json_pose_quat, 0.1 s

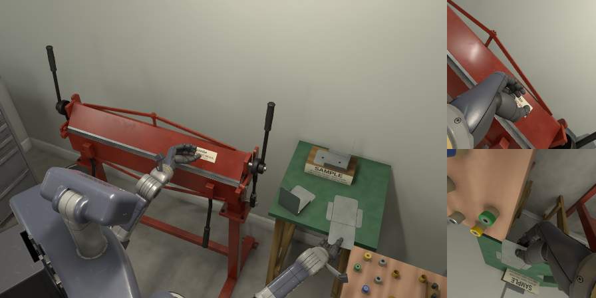R 768 -220 740, 98 19 0, 0 0 -100, 0, tips 15 39 124, 21 51 126, 4 52 126, -13 51 122, -27 52 110. L 521 299 938, 95 -24 -19, -25 -97 0, 28, tips 15 -26 124, 21 -68 126, 4 -69 126, -12 -69 122, -28 -71 109. Base. Camera -42 -568 1945, 45 56 -69, 78 -62 0
{"right": {"position": [0.768, -0.220, 0.740], "rotation": [0.544, -0.545, 0.451, -0.452], "gripper": 0.000, "thumb": [0.015, 0.039, 0.124], "index": [0.021, 0.051, 0.126], "middle": [0.004, 0.052, 0.126], "ring": [-0.013, 0.051, 0.122], "little": [-0.027, 0.052, 0.110]}, "left": {"position": [0.521, 0.299, 0.938], "rotation": [0.078, 0.766, -0.096, 0.631], "gripper": 0.028, "thumb": [0.015, -0.026, 0.124], "index": [0.021, -0.068, 0.126], "middle": [0.004, -0.069, 0.126], "ring": [-0.012, -0.069, 0.122], "little": [-0.028, -0.071, 0.109]}, "base": [0.000, 0.000, 0.000]}

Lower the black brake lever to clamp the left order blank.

{"right": {"position": [0.767, -0.220, 0.742], "rotation": [0.548, -0.537, 0.445, -0.463], "thumb": [0.019, 0.069, 0.109], "index": [0.019, 0.033, 0.118], "middle": [0.005, 0.043, 0.121], "ring": [-0.012, 0.045, 0.119], "little": [-0.027, 0.049, 0.110]}, "left": {"thumb": [0.016, -0.026, 0.124], "index": [0.022, -0.069, 0.126], "middle": [0.004, -0.070, 0.126], "ring": [-0.013, -0.068, 0.122], "little": [-0.027, -0.071, 0.109]}}
